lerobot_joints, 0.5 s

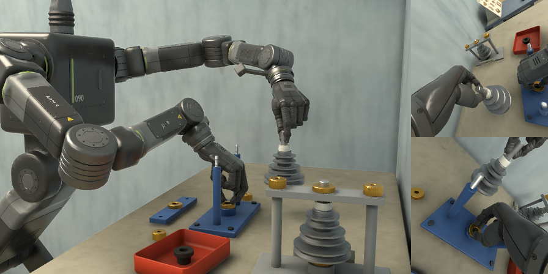R joints 59 19 -75 106 26 -89 71, 463 1 855, -1 0 -100, 100 8 -1, 12, tips 14 33 124, 23 60 125, 6 60 125, -10 40 66, -21 39 60. L joints 102 31 -104 78 115 -43 -23, 585 66 999, 5 -8 -100, -49 87 -9, 1, tips 17 -37 124, 16 -60 125, 7 -45 63, -10 -43 56, -22 -42 51. Torso joints 293. Base. Camera 781 -1010 1168, -34 93 -15, 94 35 -1
{"right_j1.pos": 59.3, "right_j2.pos": 19.5, "right_j3.pos": -74.7, "right_j4.pos": 105.9, "right_j5.pos": 25.9, "right_j6.pos": -89.4, "right_j7.pos": 71.5, "right_grip.pos": 12, "right_thumb_x.pos": 14.3, "right_thumb_y.pos": 32.8, "right_thumb_z.pos": 123.9, "right_index_x.pos": 23.1, "right_index_y.pos": 59.8, "right_index_z.pos": 124.7, "right_middle_x.pos": 6.1, "right_middle_y.pos": 59.5, "right_middle_z.pos": 124.8, "right_ring_x.pos": -9.9, "right_ring_y.pos": 40.1, "right_ring_z.pos": 66.0, "right_little_x.pos": -21.3, "right_little_y.pos": 39.5, "right_little_z.pos": 59.6, "left_j1.pos": 101.9, "left_j2.pos": 31.2, "left_j3.pos": -103.9, "left_j4.pos": 77.6, "left_j5.pos": 115.4, "left_j6.pos": -43.0, "left_j7.pos": -23.1, "left_grip.pos": 1, "left_thumb_x.pos": 16.8, "left_thumb_y.pos": -36.5, "left_thumb_z.pos": 124.1, "left_index_x.pos": 15.6, "left_index_y.pos": -60.3, "left_index_z.pos": 124.9, "left_middle_x.pos": 6.7, "left_middle_y.pos": -45.0, "left_middle_z.pos": 62.6, "left_ring_x.pos": -9.9, "left_ring_y.pos": -42.6, "left_ring_z.pos": 55.9, "left_little_x.pos": -21.9, "left_little_y.pos": -41.8, "left_little_z.pos": 50.8, "t1.pos": 293.5, "forward.pos": 0.0, "left.pos": 0.0, "turn_left.pos": 0.0}

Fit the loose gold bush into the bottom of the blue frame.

{"right_j1.pos": 58.8, "right_j2.pos": 19.7, "right_j3.pos": -75.1, "right_j4.pos": 105.8, "right_j5.pos": 25.6, "right_j6.pos": -89.4, "right_j7.pos": 71.5, "right_grip.pos": 0, "right_thumb_x.pos": 16.3, "right_thumb_y.pos": 46.8, "right_thumb_z.pos": 120.3, "right_index_x.pos": 22.6, "right_index_y.pos": 54.5, "right_index_z.pos": 123.3, "right_middle_x.pos": 6.0, "right_middle_y.pos": 53.7, "right_middle_z.pos": 122.3, "right_ring_x.pos": -9.9, "right_ring_y.pos": 40.1, "right_ring_z.pos": 61.6, "right_little_x.pos": -20.4, "right_little_y.pos": 39.5, "right_little_z.pos": 56.2, "left_j1.pos": 102.5, "left_j2.pos": 31.4, "left_j3.pos": -103.7, "left_j4.pos": 77.7, "left_j5.pos": 115.6, "left_j6.pos": -43.4, "left_j7.pos": -22.9, "left_grip.pos": 0, "left_thumb_x.pos": 22.2, "left_thumb_y.pos": -77.7, "left_thumb_z.pos": 99.2, "left_index_x.pos": 24.8, "left_index_y.pos": -20.5, "left_index_z.pos": 99.9, "left_middle_x.pos": 6.6, "left_middle_y.pos": -45.0, "left_middle_z.pos": 62.5, "left_ring_x.pos": -10.0, "left_ring_y.pos": -42.8, "left_ring_z.pos": 55.7, "left_little_x.pos": -21.5, "left_little_y.pos": -41.8, "left_little_z.pos": 50.7, "t1.pos": 293.2, "forward.pos": 0.0, "left.pos": 0.0, "turn_left.pos": 0.0}
